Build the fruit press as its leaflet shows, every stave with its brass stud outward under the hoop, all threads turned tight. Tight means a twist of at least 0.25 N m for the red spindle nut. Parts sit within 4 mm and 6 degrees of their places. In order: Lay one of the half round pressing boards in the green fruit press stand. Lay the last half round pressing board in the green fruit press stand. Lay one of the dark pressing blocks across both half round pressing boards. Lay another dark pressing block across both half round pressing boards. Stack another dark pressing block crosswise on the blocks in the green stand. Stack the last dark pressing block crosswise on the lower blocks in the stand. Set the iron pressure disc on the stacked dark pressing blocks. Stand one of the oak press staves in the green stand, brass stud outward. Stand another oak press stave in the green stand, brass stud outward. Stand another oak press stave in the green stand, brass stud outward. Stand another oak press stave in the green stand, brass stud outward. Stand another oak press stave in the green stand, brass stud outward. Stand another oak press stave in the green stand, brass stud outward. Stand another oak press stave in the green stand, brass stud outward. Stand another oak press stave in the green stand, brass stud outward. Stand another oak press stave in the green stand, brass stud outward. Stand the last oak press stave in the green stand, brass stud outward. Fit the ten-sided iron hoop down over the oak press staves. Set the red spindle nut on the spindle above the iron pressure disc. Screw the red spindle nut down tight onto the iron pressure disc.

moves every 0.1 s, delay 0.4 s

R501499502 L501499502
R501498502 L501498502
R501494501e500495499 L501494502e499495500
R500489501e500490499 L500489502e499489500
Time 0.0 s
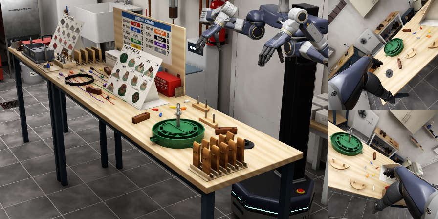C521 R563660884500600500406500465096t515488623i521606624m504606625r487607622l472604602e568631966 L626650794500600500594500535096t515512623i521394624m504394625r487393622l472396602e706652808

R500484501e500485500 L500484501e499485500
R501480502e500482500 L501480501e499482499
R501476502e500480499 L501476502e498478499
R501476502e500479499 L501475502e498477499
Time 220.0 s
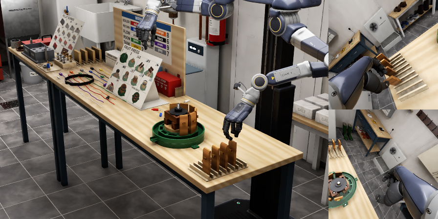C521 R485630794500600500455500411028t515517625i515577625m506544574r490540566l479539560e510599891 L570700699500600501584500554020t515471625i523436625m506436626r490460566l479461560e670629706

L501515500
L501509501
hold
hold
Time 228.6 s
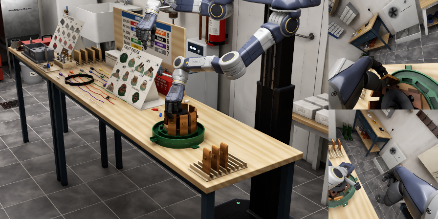C521 R485630794500600500455500411028t515517625i515577625m506544574r490540566l479539560e510599892 L510702758502600497538502593007t515464624i524442625m507442625r490458556l478459551e573636730

Lm500497500
Li500499500m500498500r500501502l500501501
Lr500501504l500501503
Lr500501503l501502504
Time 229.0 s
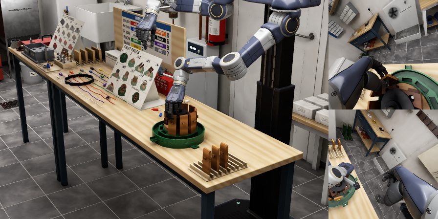C521 R485630794500600500455500411028t515517625i515577625m506544574r490540566l479539560e510599892 L510703758500600498538502593012t515467625i524440625m506440626r490458556l478459551e574636730

Lr500501506l501501505
hold
Lr500500504l500500503
Lr500500502
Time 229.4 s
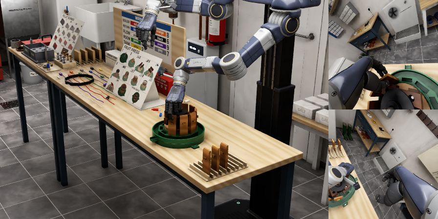C521 R485630794500600500455500411028t515517625i515577625m506544574r490540566l479539560e510599891 L510703758501600498538502593016t515469625i524438625m506437626r490459559l478460553e574636730

L501495499r500500502l500500502
L501486499e497492497
L502474497500501500500e498487491
L504463492500503500500e501484483
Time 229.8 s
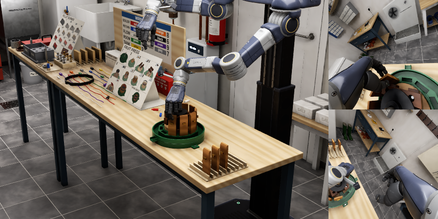C521 R485630794500600500455500411028t515517625i515577625m506544574r490540566l479539560e510599892 L510703758501600498538502593016t515469625i524438625m506437626r490460564l478461558e574636730

L507464479500508500500e511484470
L512476462501515500500e527486456
L516490450501520499500e541488450
L517501446501521500500e549491454
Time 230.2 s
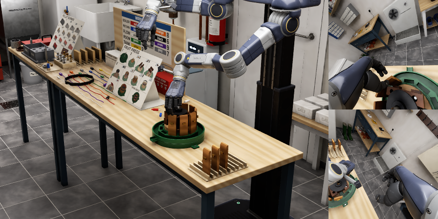C521 R484630794500600500455500411028t515517625i515577625m506544574r490540566l479539560e510599892 L510695758500600498539502592016t515469625i524438625m506437626r490460566l478461559e573633728

L519507448501520500500e553493461
L522508451500518500500e555492467
L527508454500516500500t500501500i500499500e557491473
L532509456501513500500e557490479
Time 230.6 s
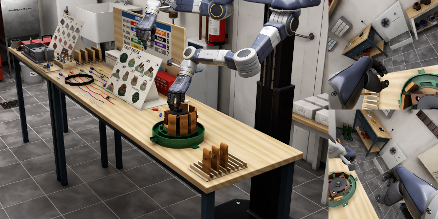C521 R485630794500600500455500411028t515517625i515577625m506544574r490540566l479539560e510599891 L515686740500600498560501580016t515469625i524438625m506437626r490460566l478461559e584627710

L536509459501510500500m500499500e555489485
L541508464501506500500e554490491
L545508468501503500500t500501500i500499500m500499500e552490496
L547509471e550490500
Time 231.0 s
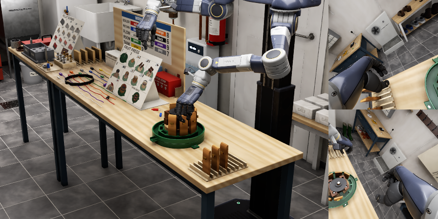C521 R485630794500600500455500411028t515517625i515577625m506544574r490540566l479539560e510599892 L525690718500600499579501561017t515469625i524437625m506437626r490460566l478461559e609623695

L546509474i500499500m500499500e546489503
L543509477
L534510482
L522510489
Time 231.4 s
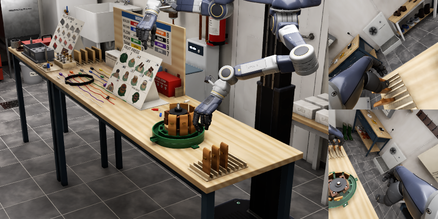C521 R485630794500600500455500411028t515517625i515577625m506544574r490540566l479539560e510599892 L543694703500600500584500554019t515470625i524436625m506436626r490460566l478461559e634619690

L512507494
L504503498
hold
hold
